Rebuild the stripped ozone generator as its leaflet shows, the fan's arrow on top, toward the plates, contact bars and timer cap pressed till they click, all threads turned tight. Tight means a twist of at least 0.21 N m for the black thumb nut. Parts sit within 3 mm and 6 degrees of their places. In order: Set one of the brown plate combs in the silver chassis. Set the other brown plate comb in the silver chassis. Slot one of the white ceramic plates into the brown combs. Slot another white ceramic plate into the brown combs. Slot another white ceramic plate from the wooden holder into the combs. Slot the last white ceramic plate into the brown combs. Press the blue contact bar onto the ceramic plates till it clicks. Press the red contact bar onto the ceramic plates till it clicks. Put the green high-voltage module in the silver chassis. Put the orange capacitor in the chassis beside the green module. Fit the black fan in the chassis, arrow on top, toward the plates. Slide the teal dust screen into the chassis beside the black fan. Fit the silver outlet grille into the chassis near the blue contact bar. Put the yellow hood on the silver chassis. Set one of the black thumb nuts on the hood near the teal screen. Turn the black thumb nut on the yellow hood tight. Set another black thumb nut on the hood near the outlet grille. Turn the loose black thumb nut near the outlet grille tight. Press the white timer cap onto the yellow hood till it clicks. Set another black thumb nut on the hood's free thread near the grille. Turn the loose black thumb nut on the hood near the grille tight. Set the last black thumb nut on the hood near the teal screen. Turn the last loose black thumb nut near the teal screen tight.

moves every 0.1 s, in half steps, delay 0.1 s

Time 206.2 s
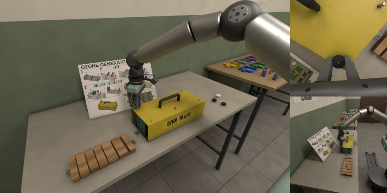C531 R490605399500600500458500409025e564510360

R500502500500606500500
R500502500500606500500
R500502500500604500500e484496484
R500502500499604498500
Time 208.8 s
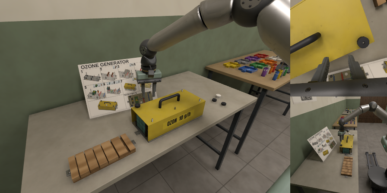C531 R506595410500600500403500475043e570500357

R590500561500422500500e567504537
R589502559499422498500e566506533
R589502559499422498500
R587500559500422500503
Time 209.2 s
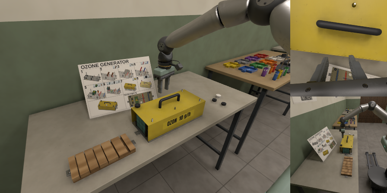C531 R526595423500600500434500425043e585500365

R587500559500422500500
R589502559500422500500
R588508561500422500500
R587518559500422500500
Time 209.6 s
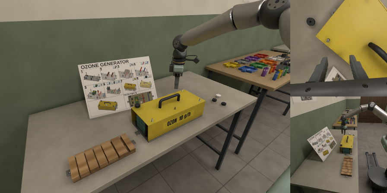C531 R546595437500600500488500401046e599504371

R584542556500426500500
R578566552503432501500
R558588540503448501500e537564530
R535594524500468500500e520568527
